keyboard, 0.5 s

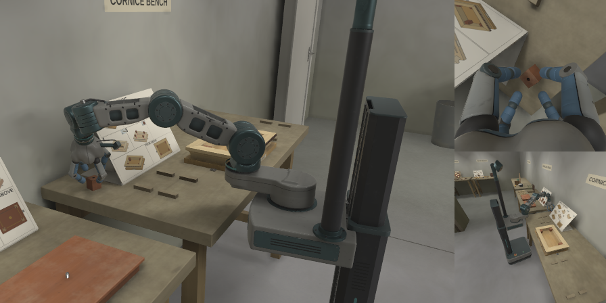R -432 578 1295, -4 91 42, -63 30 -71, 57, tips 0 -38 157, 38 0 157, 0 38 157, -38 0 157. Base. Camera 642, 2 34 94, 100 -5 0

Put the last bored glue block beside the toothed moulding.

> a1 f21 w10 x18 thumb 0 5 -1 index -5 0 0 middle 0 -5 0 ring 4 0 0
